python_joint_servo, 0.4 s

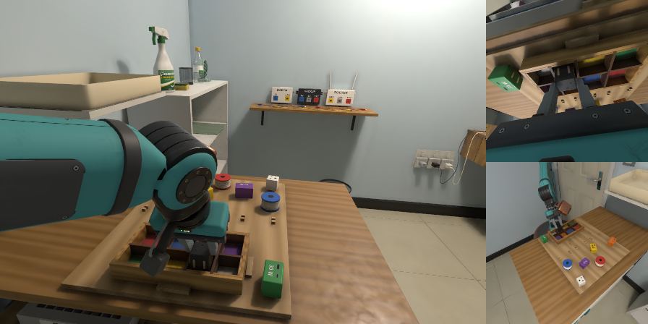R joints 31 -28 133 16 53 -38, 420 -161 85, 44 -1 -90, 2 100 0, 36. Camera 58 -268 402, 92 9 -37, 11 -99 3
arm.servo_j([0.546, -0.482, 2.322, 0.280, 0.920, -0.656])
arm.gripper.move(0.036)

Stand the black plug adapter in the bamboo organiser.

arm.servo_j([0.544, -0.474, 2.354, 0.289, 0.880, -0.668])
arm.gripper.move(0.034)
